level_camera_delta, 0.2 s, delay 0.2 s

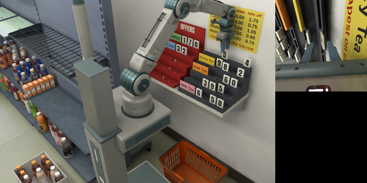R 446 772 1441, 8 99 6, 74 -11 67, 33. Base. Camera 1016, -4 58 81, 100 7 0

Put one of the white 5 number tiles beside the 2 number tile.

R502520502500500500500 B500500500
